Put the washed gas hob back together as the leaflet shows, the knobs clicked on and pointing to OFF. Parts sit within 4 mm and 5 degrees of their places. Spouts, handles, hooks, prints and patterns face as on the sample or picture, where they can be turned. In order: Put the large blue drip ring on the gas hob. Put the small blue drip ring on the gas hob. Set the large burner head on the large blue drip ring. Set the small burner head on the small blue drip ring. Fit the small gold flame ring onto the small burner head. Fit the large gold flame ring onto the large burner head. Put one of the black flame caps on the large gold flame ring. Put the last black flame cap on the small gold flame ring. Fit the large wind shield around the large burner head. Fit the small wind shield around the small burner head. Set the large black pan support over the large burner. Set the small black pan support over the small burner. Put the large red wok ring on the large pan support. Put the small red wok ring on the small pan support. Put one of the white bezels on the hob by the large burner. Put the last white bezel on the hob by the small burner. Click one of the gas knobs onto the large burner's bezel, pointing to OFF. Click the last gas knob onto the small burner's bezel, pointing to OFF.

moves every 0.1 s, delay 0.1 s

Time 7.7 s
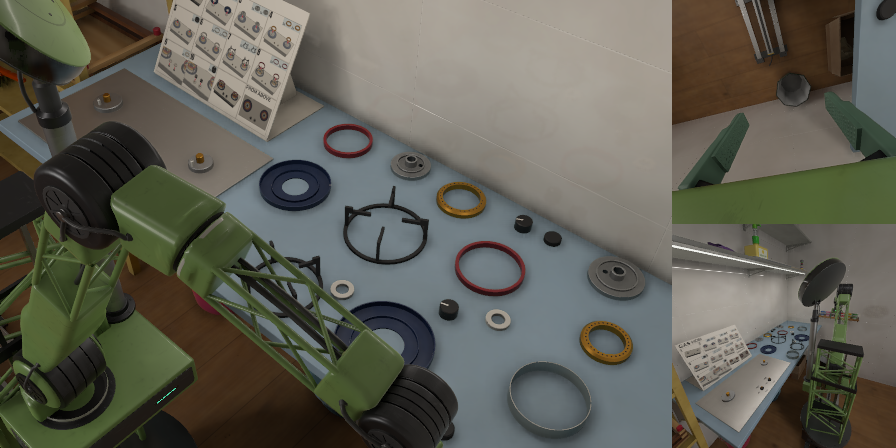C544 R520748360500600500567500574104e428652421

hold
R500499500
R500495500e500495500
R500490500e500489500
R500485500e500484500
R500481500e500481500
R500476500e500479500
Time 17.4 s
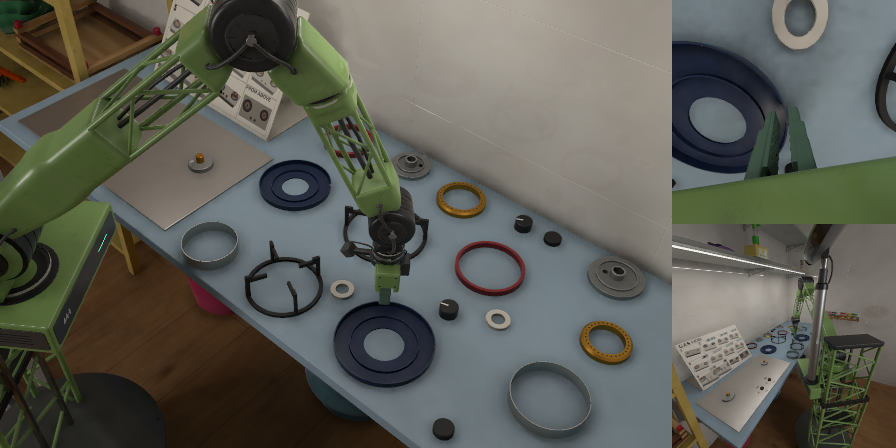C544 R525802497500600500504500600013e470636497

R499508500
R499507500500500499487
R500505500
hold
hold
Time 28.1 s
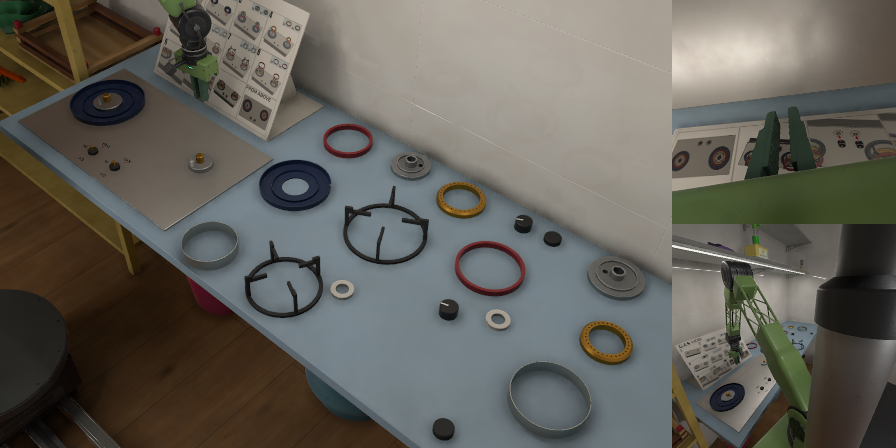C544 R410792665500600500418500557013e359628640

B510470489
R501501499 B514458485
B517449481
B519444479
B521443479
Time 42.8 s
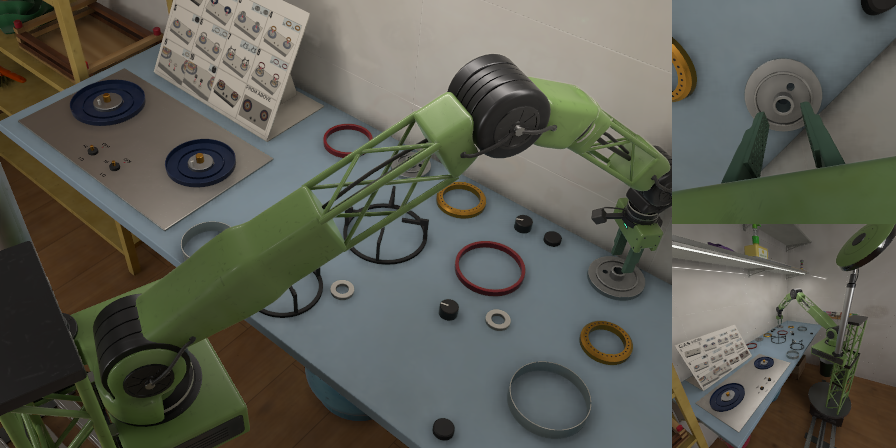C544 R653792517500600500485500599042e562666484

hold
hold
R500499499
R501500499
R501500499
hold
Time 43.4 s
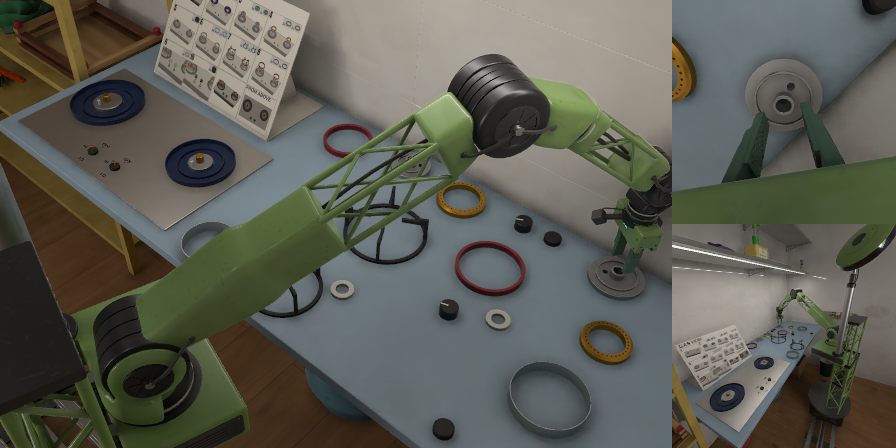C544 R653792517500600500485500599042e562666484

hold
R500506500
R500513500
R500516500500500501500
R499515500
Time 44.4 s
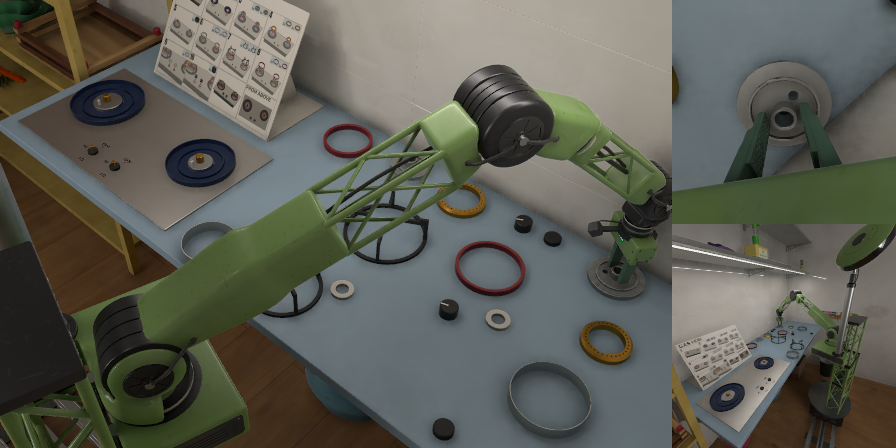C544 R653801516499600500485500599034e564671485

hold
hold
hold
hold
R500493500
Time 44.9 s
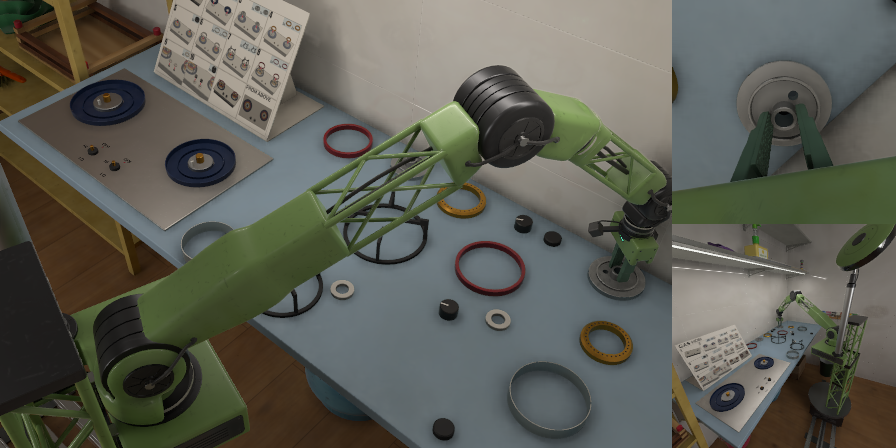C544 R653801516499600500485500599030e564671485

R500484500
R500470500
R497459500
R484456502500497500500
R469461504500494500500
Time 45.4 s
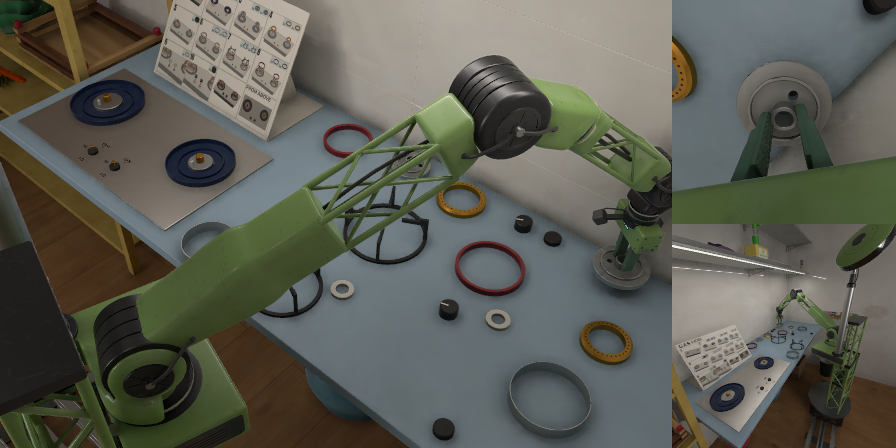C544 R653790516499600500485500599030e561665483

R457476506500492500500
R450489507500491500500
R447497508500490500500
R447498508500490501500
R447499507500490501500
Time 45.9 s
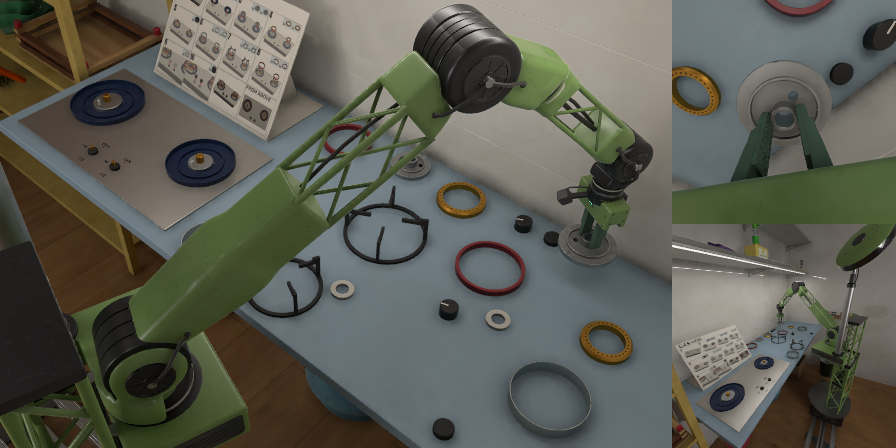C544 R630779520501600500470500595030e546644485

R447499507500490501500
R446498507500490500500
R447498507500490500500
R447499507500490501500
R447499507500489501500
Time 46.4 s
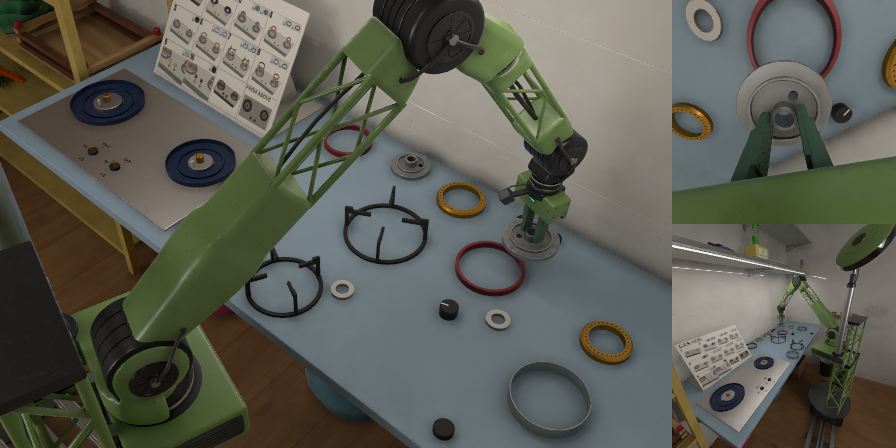C544 R600779524500600500452500588030e531630488

R447499507500490500500
R447498508500490500500
R448499508500490501500
R448499507500490501500
R450498506500490501500
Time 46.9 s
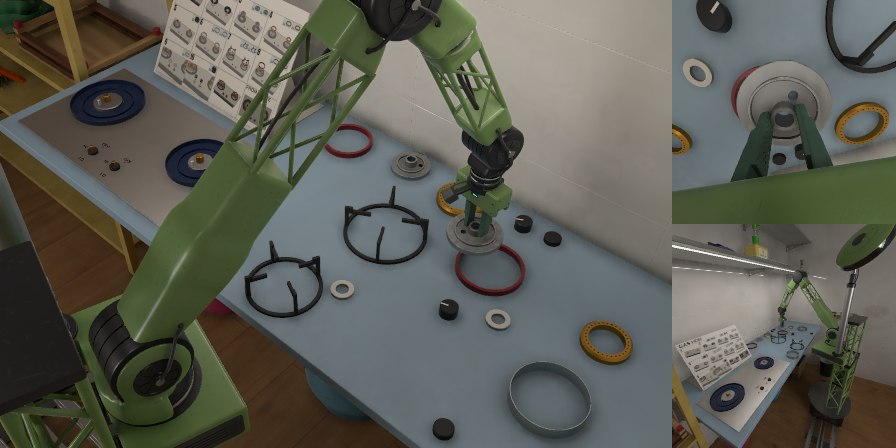C544 R571779528500600500436500577030e516620493

R455499506500491500500
R468499505500494500500
R479499503500496501500
R491499501
R498499500
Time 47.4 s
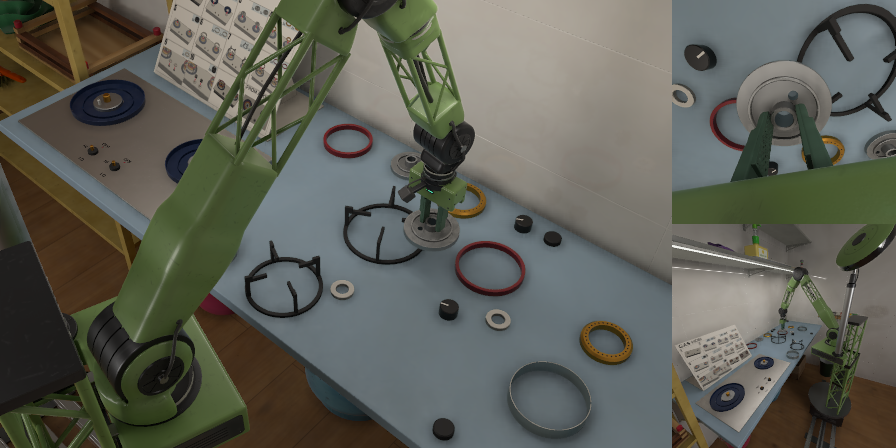C544 R551779531500600501426499567030e506614497

hold
hold
hold
B499504504
B497511510
B494519518
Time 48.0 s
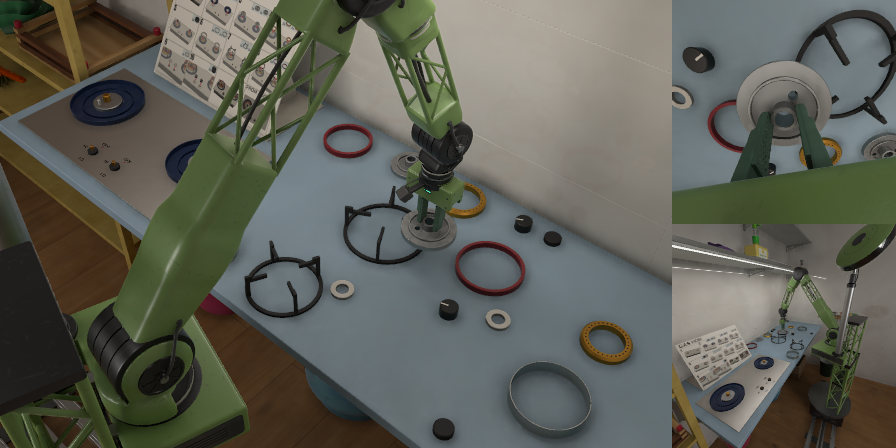C544 R550778531499600501425499567030e505614497

B492526525
B490533532
B489540538
B490546543
B490552547
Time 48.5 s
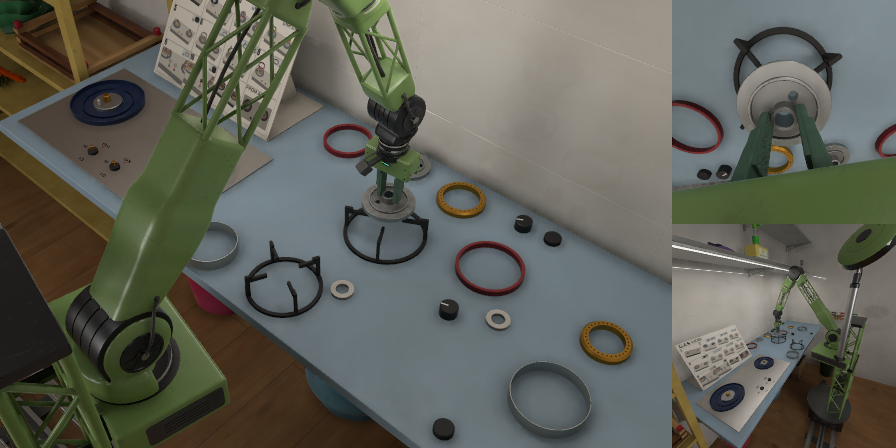C544 R526778556499600501419499559030e485614517

B490557551
B492561555
B495564557
B497565558
B500566558
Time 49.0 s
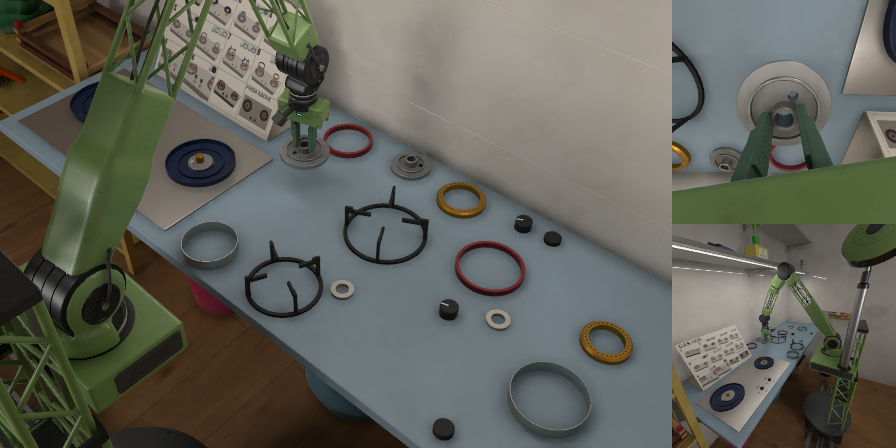C544 R476779601499600500409499542030e443614555

B503565558
B505563556
B508559554
B510554550
B511549546
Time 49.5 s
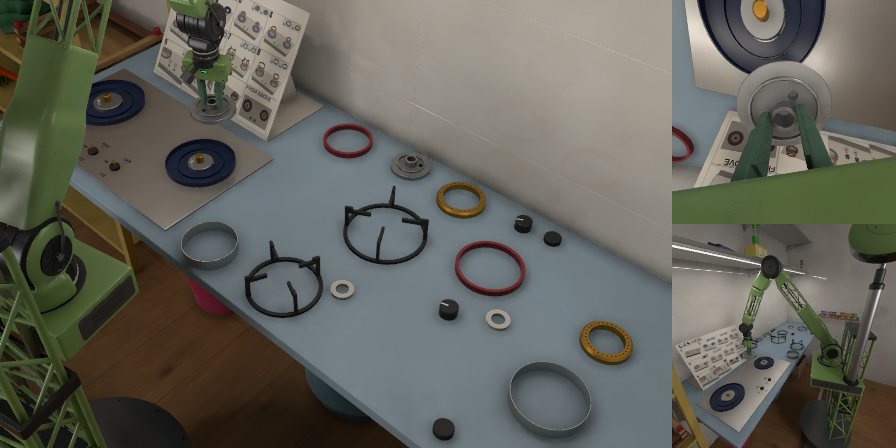C544 R416778644499600500402499521030e394614592

B511543541
B511537535
B510529528
B508522522
B505515515
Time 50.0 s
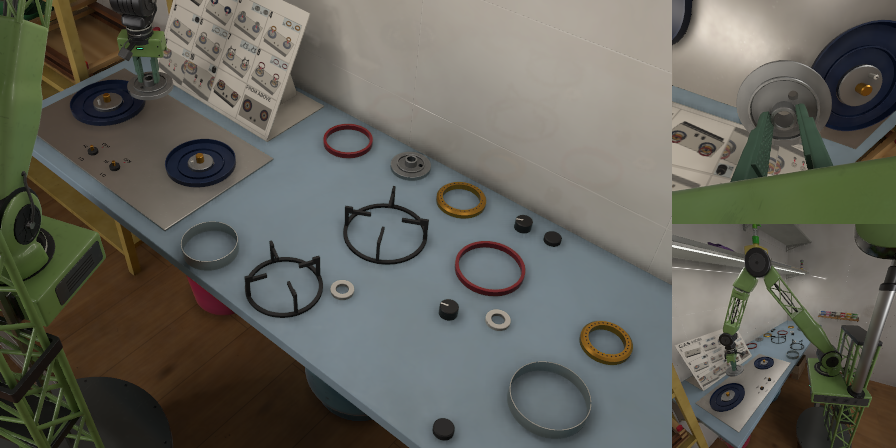C544 R374779668499600500400499506030e360614613

B503507507
hold
hold
hold
hold
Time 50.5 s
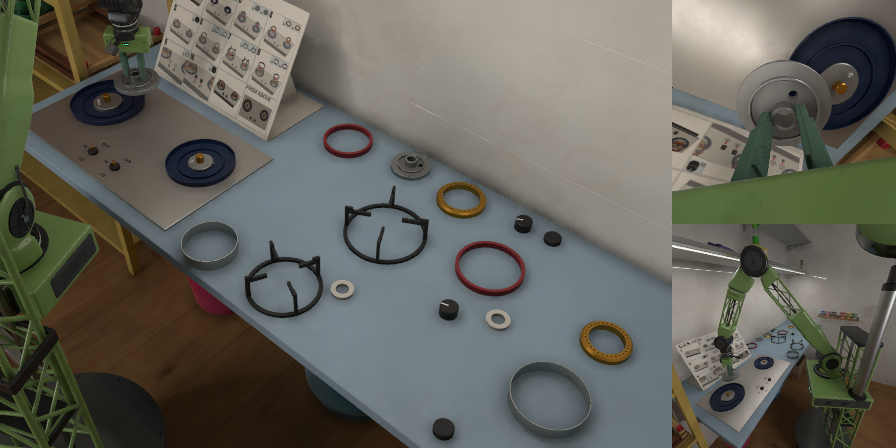C544 R366778672499600500400499504030e354614617

hold
hold
hold
R494499501
R486499503
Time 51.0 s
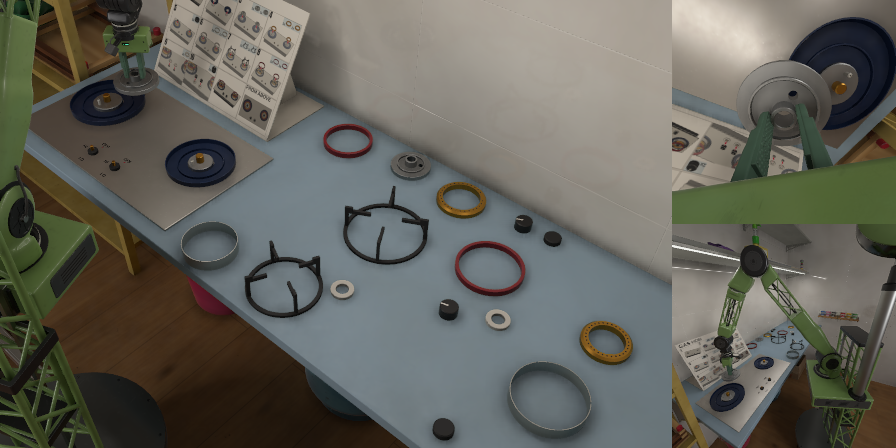C544 R366778672499600500400499504030e354614617

R474499505
R464501507
R457504509499500499500
R457510509
R468521507
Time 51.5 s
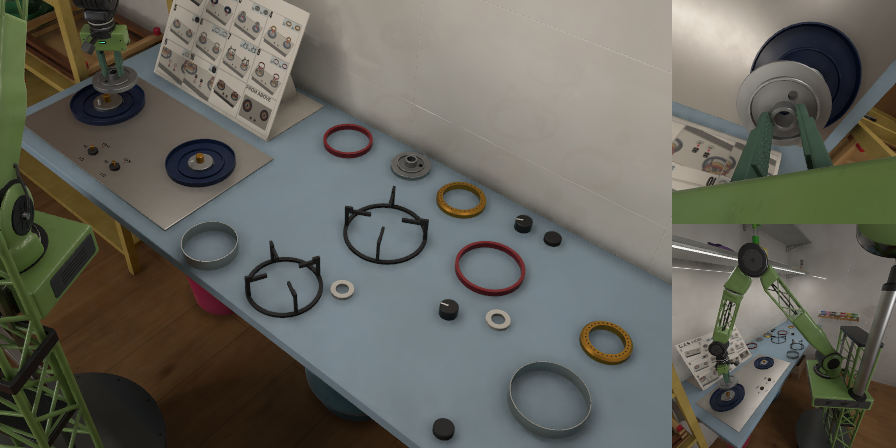C544 R348780676500600499400500504030e343615620

R483529503
R494526501
R498518500
R500512500
R501511500
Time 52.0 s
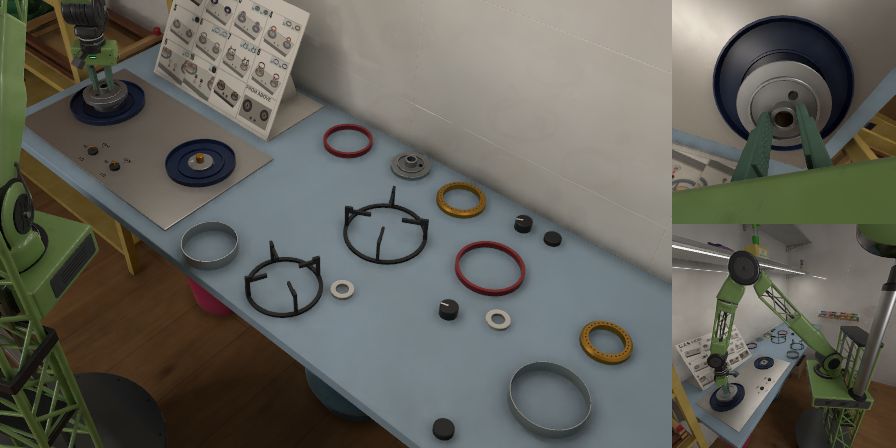C544 R341792677500600499400500504030e338623630

R500509500
R500507499
R500505499
hold
R500500500
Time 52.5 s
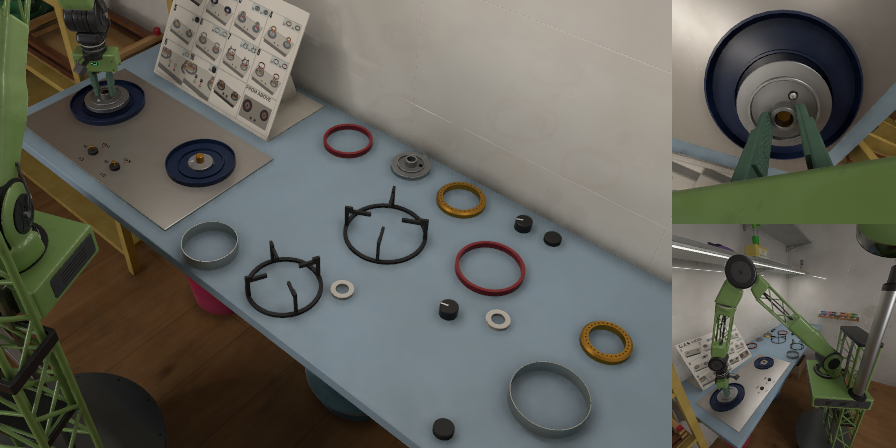C544 R341796677500600499400500504030e338626633

hold
R500501500500500500510
R500501500500500500508
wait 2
R500499500
R500494500
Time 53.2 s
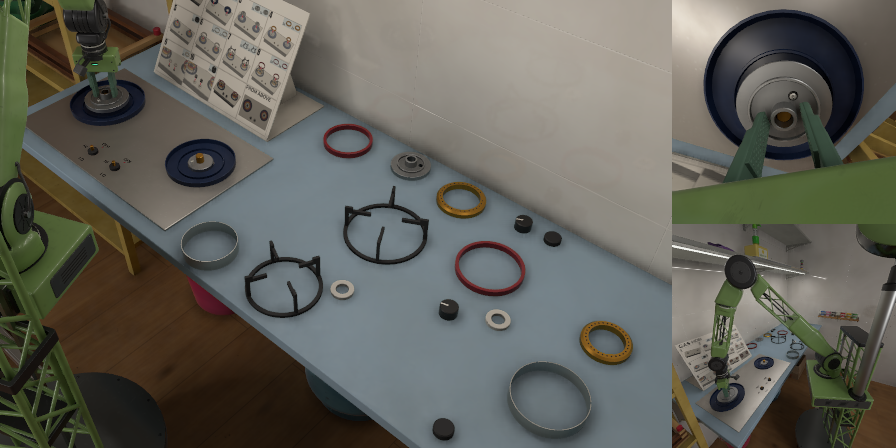C544 R341797677500600499400500504040e338627634

R501487500500499500500
R505477499500497500500
R511472498500493500504
R522476495500485500500
R534486493500478500500
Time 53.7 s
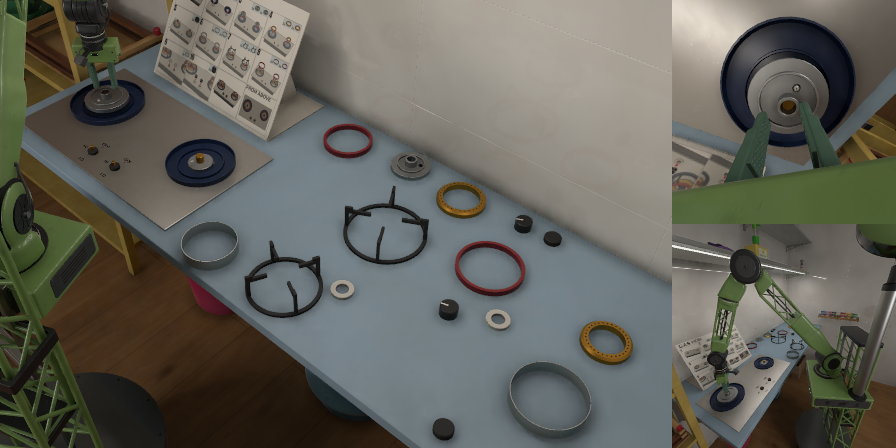C544 R344788677500600499400500498040e339620627

R543495491500473500500
R547499490500470500500
R548500490500468500500
R548500490500468500500
R548500490500468500500
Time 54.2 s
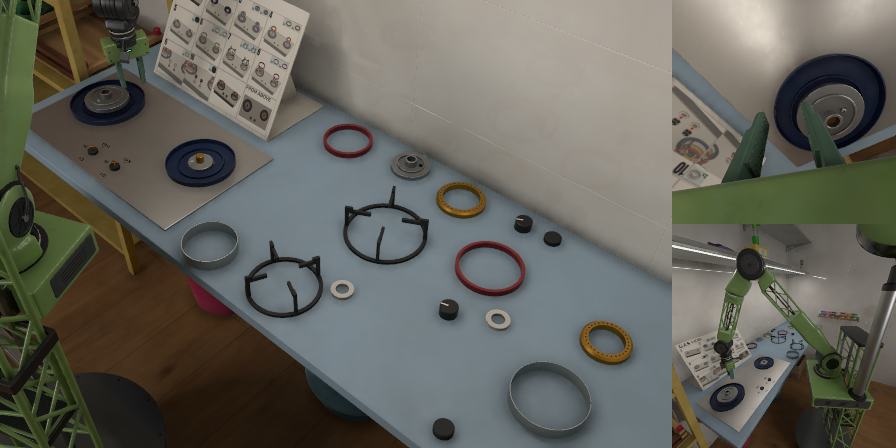C544 R366784672500600500414500449042e355618621

R546500491500469500500
R540500492500474500500
R532500493500479499500
R522500496500485499500
R513500498500491500500
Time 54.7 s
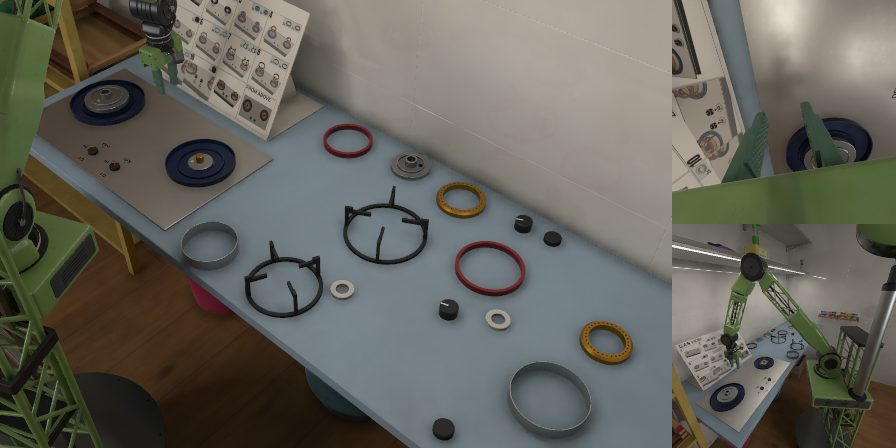C544 R389784667500600500450500413042e370618617

R505500499500496500500
hold
R500500500
hold
hold
hold
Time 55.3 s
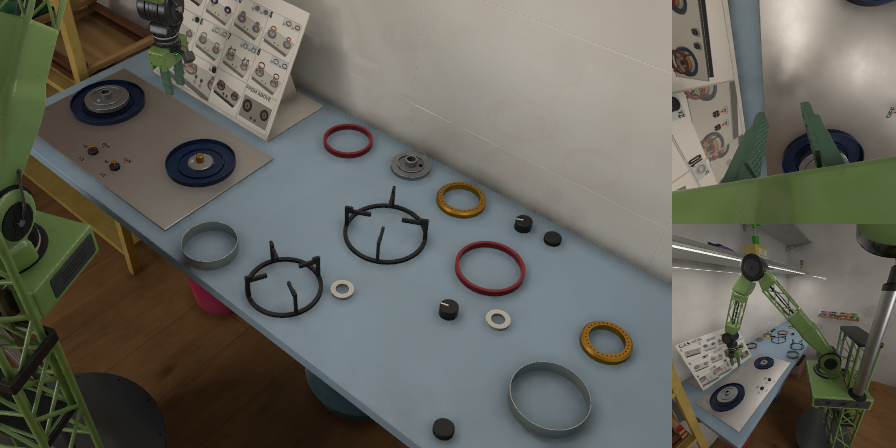C544 R393784666500600500458500409042e372619617

B498498498
B496490490
B492479480
B487469470
B485460462
B483452455
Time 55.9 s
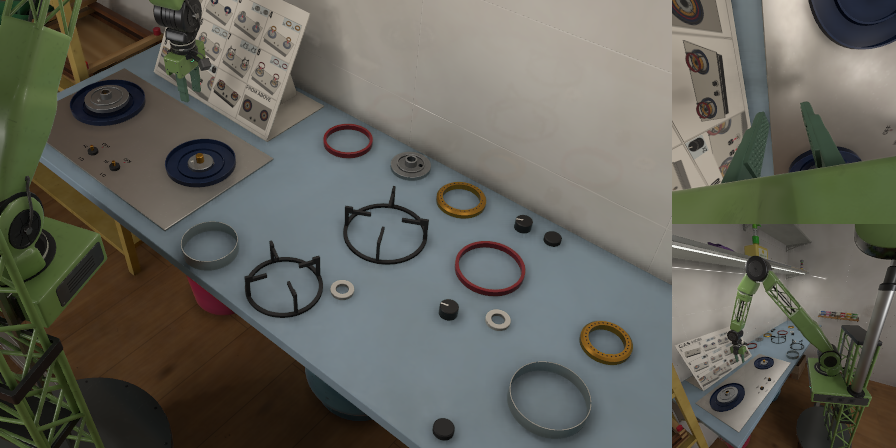C544 R408784657500600500453500412042e385619608

B482446449
B484442445
B486440444
B489440445
B492443448
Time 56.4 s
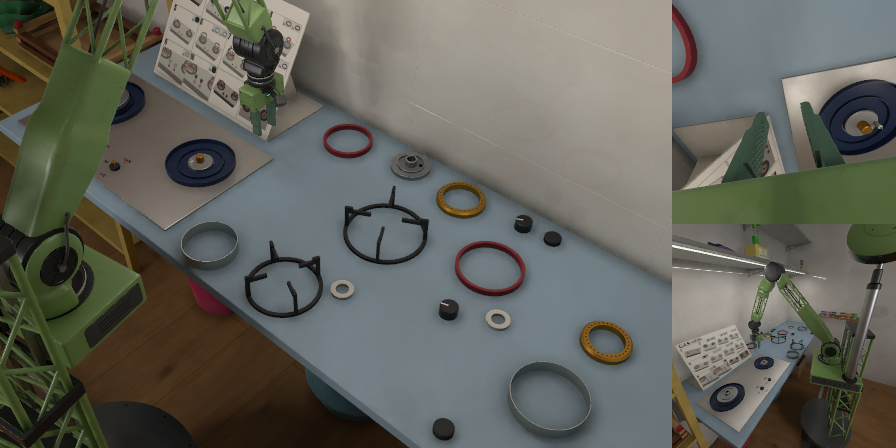C544 R461784618500600500437500423042e429619575

B494448453
B497455460
B500465468
B500476477
B500487487
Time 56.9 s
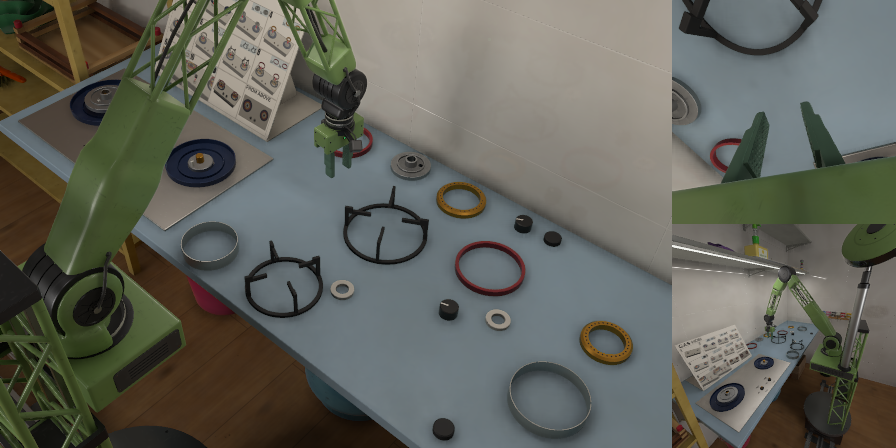C544 R504784580500600500425500434042e465619543

hold
hold
hold
hold
hold
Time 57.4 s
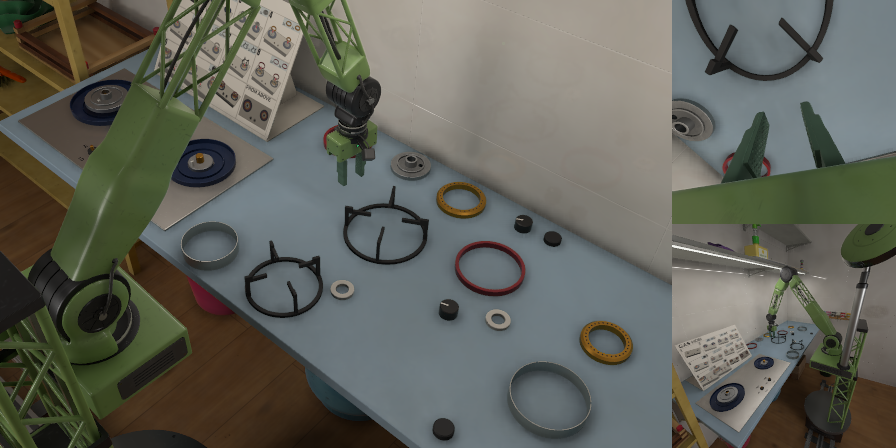C544 R509784575500600500423500436042e469618539

hold
R505500505
R512500511
R521500520
R529500527
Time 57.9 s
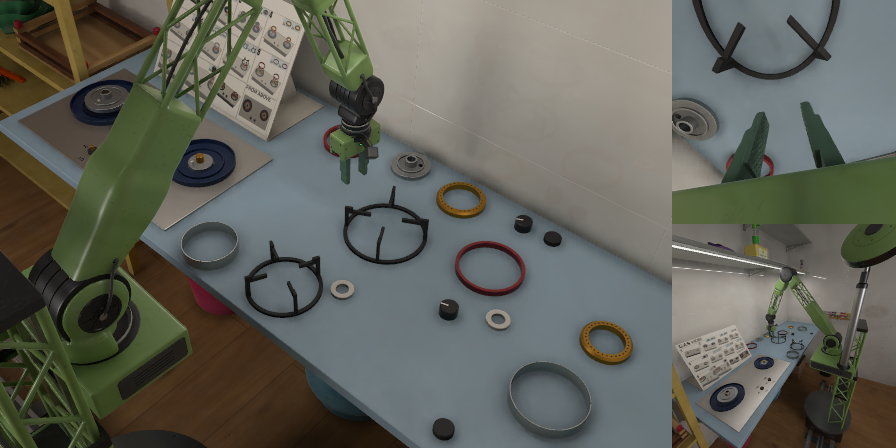C544 R512784577500600500423500436042e470620539

R535501533
R538501535
R539500536
R538500535
R536500533
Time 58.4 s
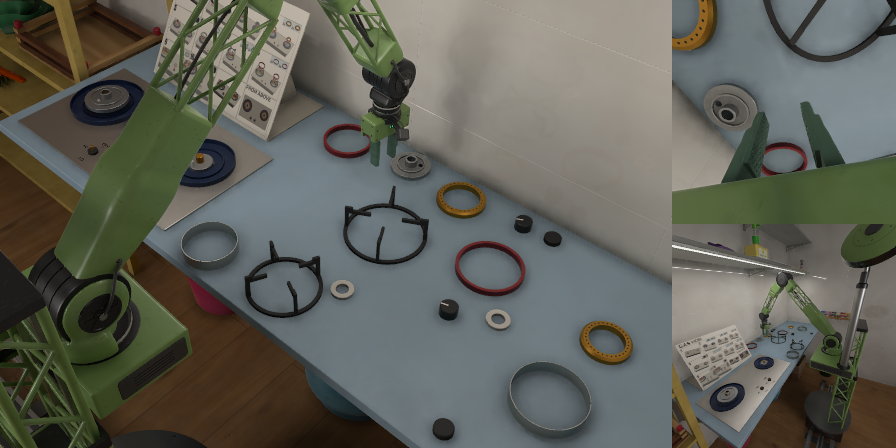C544 R531784594499600499423499436042e478630547

R532500530
R524500523
R515500515
R507500507
hold
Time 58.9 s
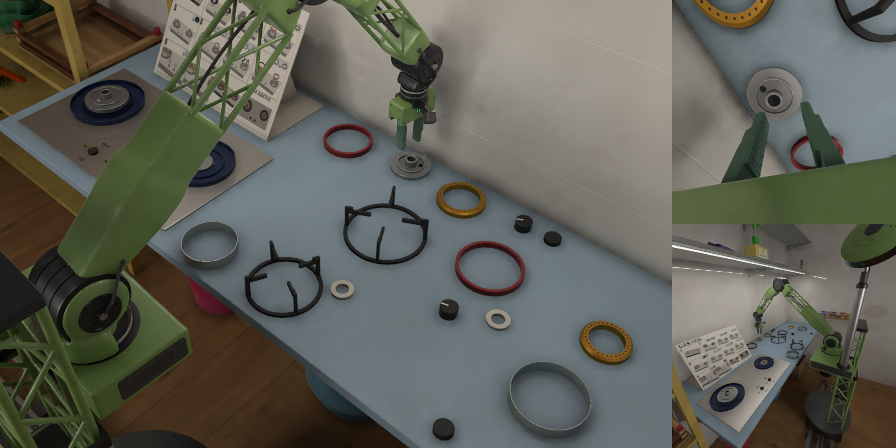C544 R545784608499600499423499436042e485640553

hold
hold
R502506502
R503514504
R504525505
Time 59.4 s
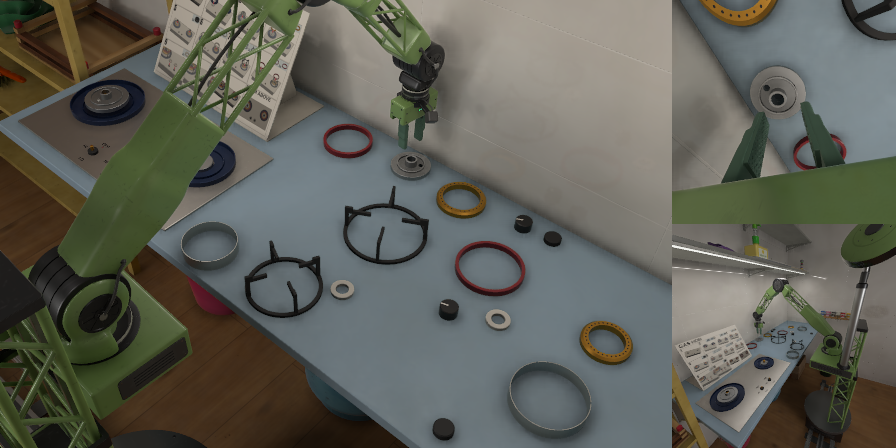C544 R546785609500600500423500436042e485641554

R504532505
R503529504
R501522502
R500513499
R501510499501500500460
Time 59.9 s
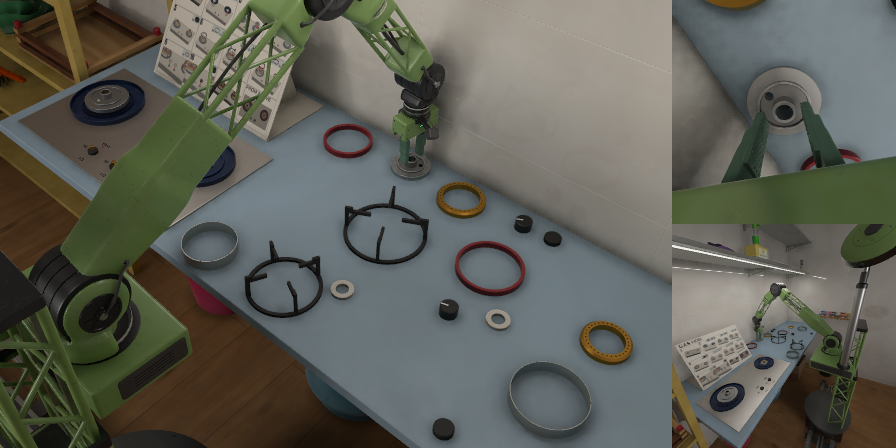C544 R548799611500600500423500436042e490650559

R500506500501500500460
R499502500500500500460
R499500500500500500465
hold
hold
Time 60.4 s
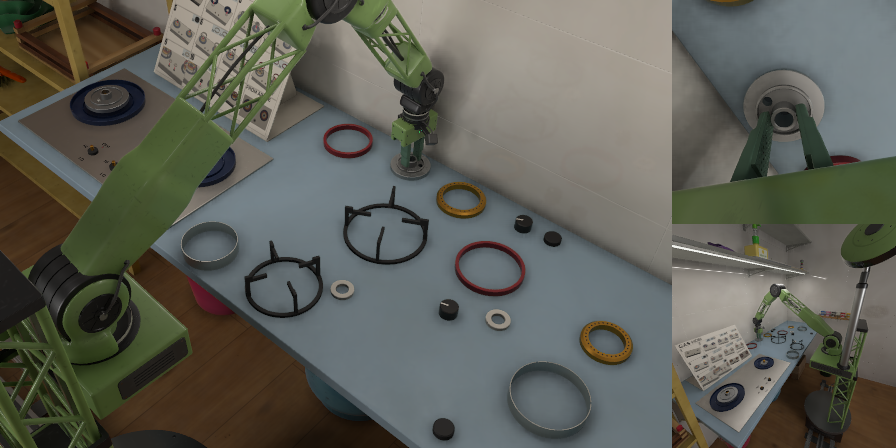C544 R548801611500600500423500436030e491652559

hold
hold
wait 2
R500499501
hold
hold
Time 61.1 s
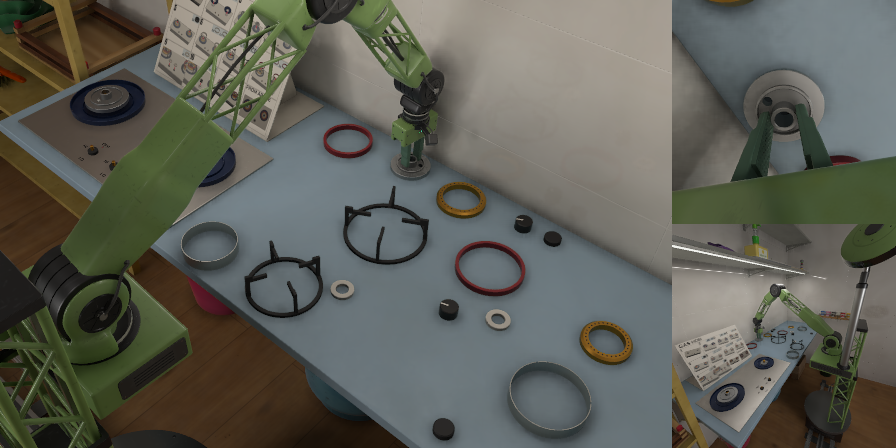C544 R548801611500600500423500436030e491652559

hold
R500492500
R499483500
R499469499
R497461498500501500500
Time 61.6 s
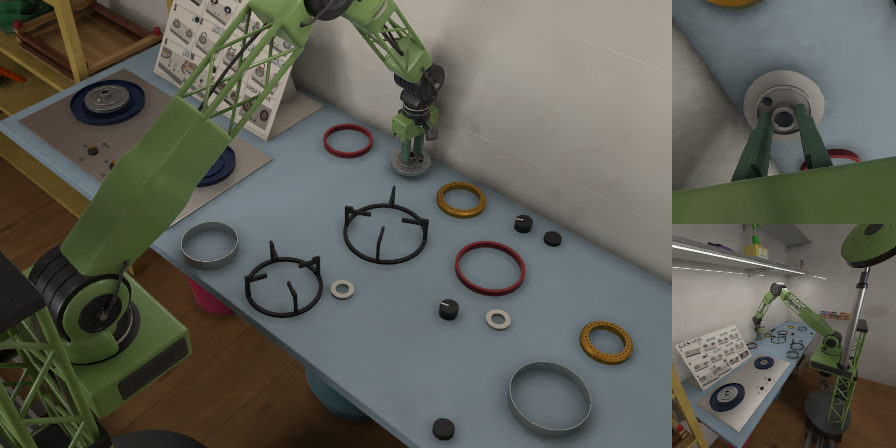C544 R548797611500600500423500436030e490650558

R487468495500507500500
R476483493500515500500
R467494494499524500500
R461497497499532500500
R458499499500535500500
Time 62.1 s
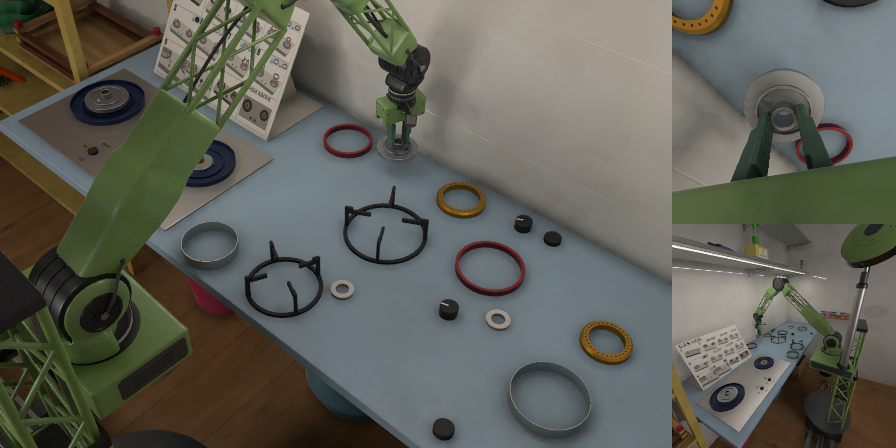C544 R536785609500600500408500460030e481638554

R458500499500536500500
R458499498500536501500
R458499498500536501500
R458499498500536500500
R457499498500536500500
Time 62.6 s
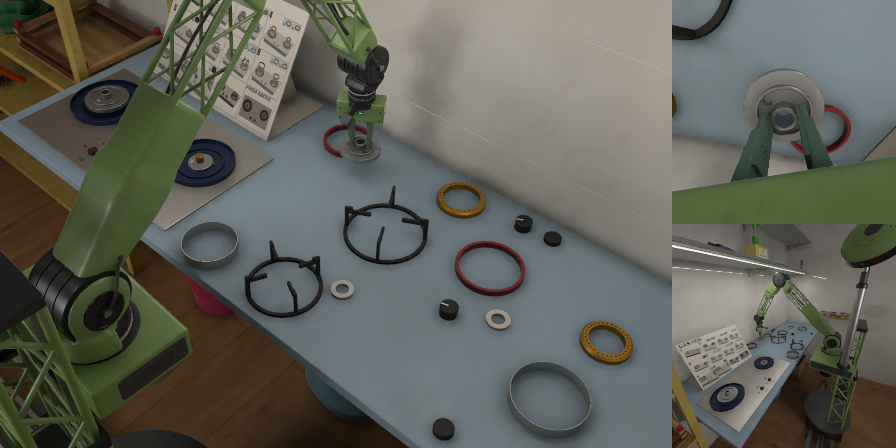C544 R513785608500600500404500527030e469630556

R458500499500536501500
R458499498500536501500
R459500498500536500500
R459499499500535500500
R460499499500534501500
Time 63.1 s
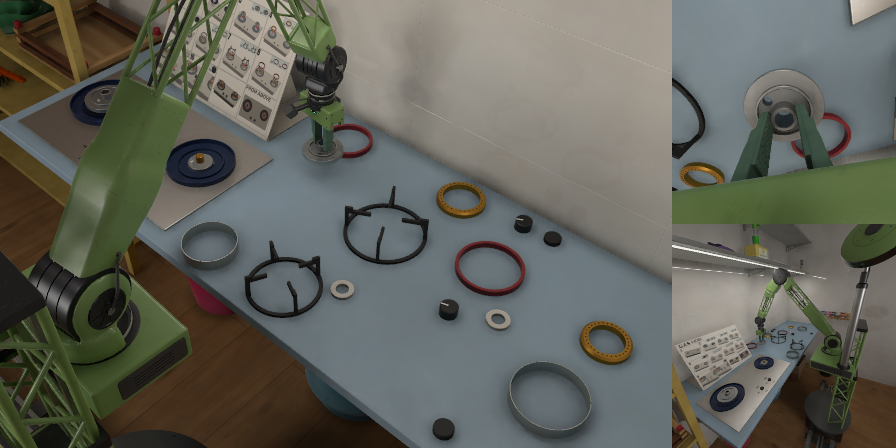C544 R490786607501600500442500582030e456624558

R461499498500534501500
R463499499500532500500
R467499499500528500500
R476500499500521500500
R484500499500514501500
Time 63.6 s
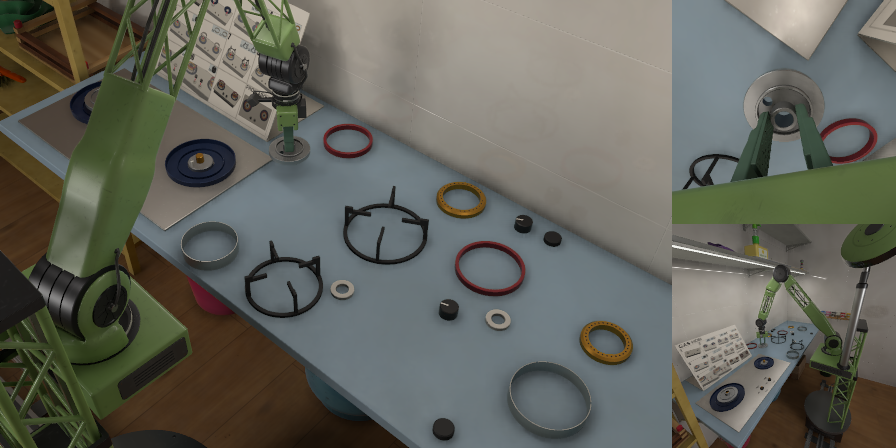C544 R470785607501600500496500600030e444619561

R492499500500507501500
R497499500500503500500
hold
hold
hold
B500503508
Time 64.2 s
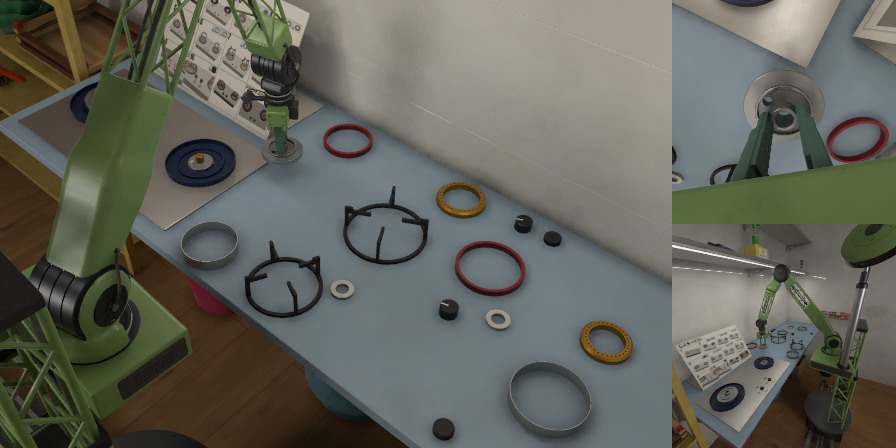C544 R467785606500600500507500600030e442619561

B499508525
B499513542
B500517554
B501517557
B501515551
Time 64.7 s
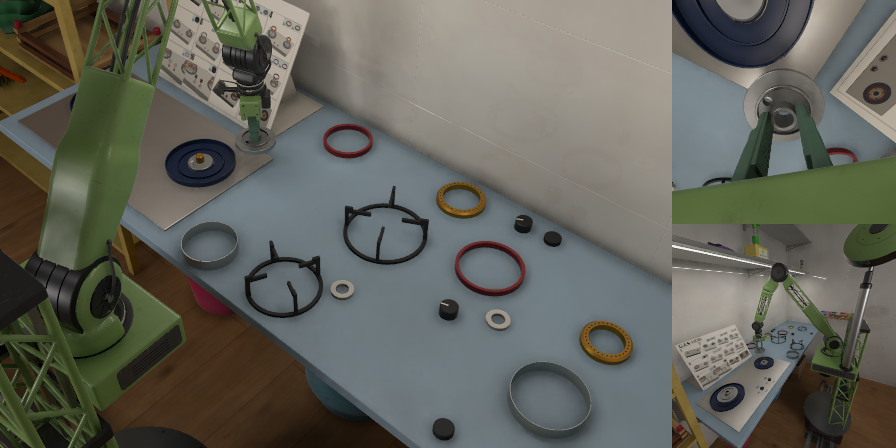C544 R446785619500600500495500600030e425619571

B501511537
B501506517
hold
hold
hold
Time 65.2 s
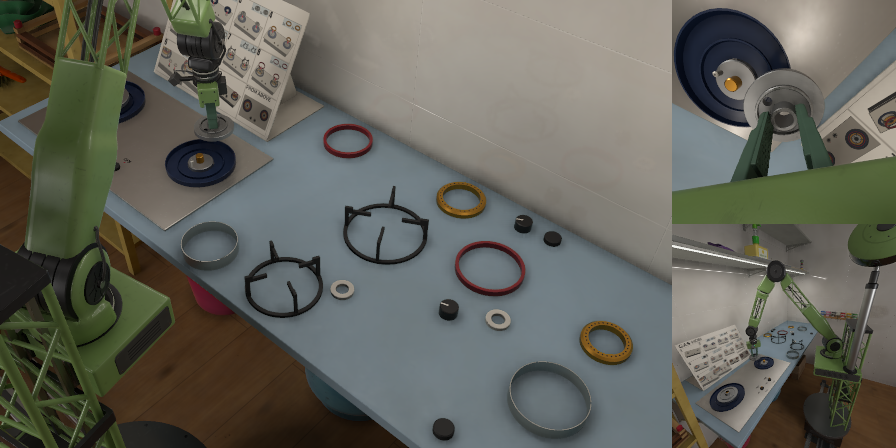C544 R423785630500600500484500599030e408619580

hold
hold
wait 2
R497499494
R494500487
R489500476
